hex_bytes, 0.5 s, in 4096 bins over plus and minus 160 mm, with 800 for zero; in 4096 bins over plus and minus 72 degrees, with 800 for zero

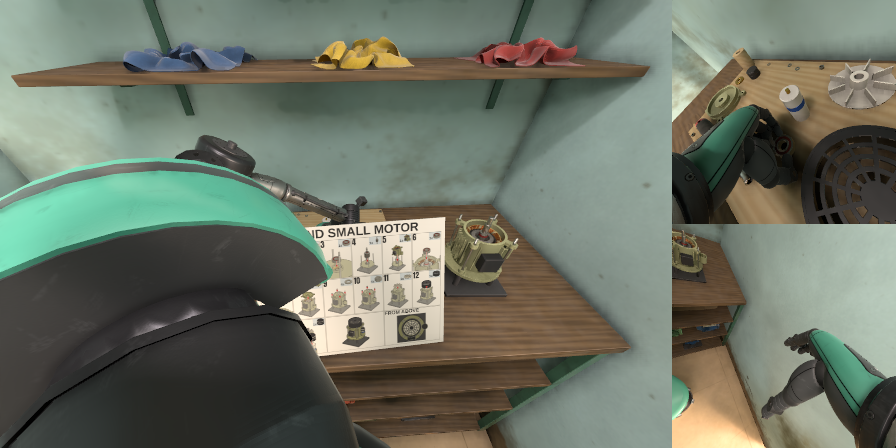R 420 107 -261, 0 100 0, 76 0 66, 96, tips 15 -12 123, 21 106 124, 4 106 125, -13 107 122, -28 104 102. L -28 579 593, 9 99 15, 85 0 -53, 17, tips 17 -23 106, 17 -68 108, 6 -43 70, -10 -40 62, -21 -40 56. Base. Head 57 39. Camera 588, 0 63 77, 100 1 0

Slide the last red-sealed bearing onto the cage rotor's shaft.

80080080080080080000080080080080080080080080080080080080080080080082E814753800800800F8F8008008008008008008007FF7CC8027FA7D07F98007E1800800800800800
